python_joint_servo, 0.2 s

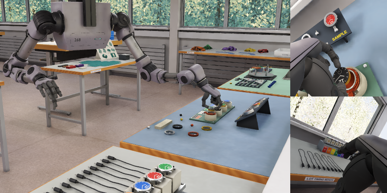R joints -42 22 135 -25 -22 55, 363 -301 190, 61 13 -78, 79 -16 59, 96, tips 15 -12 123, 26 105 124, 5 106 125, -16 106 122, -40 102 103. L joints 17 22 80 2 -67 33, 559 491 65, 0 0 -100, -82 -57 0, 18, tips 16 -23 109, 23 -67 110, 5 -45 63, -12 -43 55, -28 -40 51. Torso joints 547. Base. Camera 1738 -787 563, -79 56 -24, 58 82 1
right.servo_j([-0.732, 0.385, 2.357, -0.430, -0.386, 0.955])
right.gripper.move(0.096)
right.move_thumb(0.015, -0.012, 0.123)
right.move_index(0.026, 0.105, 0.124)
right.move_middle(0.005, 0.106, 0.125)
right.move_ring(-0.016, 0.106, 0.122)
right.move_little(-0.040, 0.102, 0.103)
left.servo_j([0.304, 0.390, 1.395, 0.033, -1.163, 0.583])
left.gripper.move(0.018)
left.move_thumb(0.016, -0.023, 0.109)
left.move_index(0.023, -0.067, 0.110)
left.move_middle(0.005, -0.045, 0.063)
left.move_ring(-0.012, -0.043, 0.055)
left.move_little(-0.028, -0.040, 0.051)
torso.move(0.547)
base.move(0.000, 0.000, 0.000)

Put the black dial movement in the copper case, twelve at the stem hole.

right.servo_j([-0.733, 0.387, 2.356, -0.431, -0.386, 0.958])
left.gripper.move(0.003)
left.move_thumb(0.017, -0.028, 0.107)
left.move_index(0.022, -0.061, 0.107)
left.move_middle(0.005, -0.045, 0.062)
left.move_little(-0.028, -0.041, 0.051)
